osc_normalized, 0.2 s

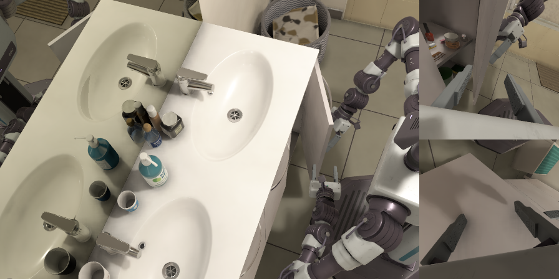R 346 -189 490, 28 62 -73, -55 73 40, 104. L 292 -50 551, 30 -88 -37, -95 -32 0, 68. Camera 236 623 2223, 28 -32 -90, -89 -45 -12

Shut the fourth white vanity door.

[0.213, 0.130, 0.004, -0.016, 0.017, -0.208, -1.00, 0.000, 0.000, 0.000, 0.000, 0.000, 0.000, -0.31]
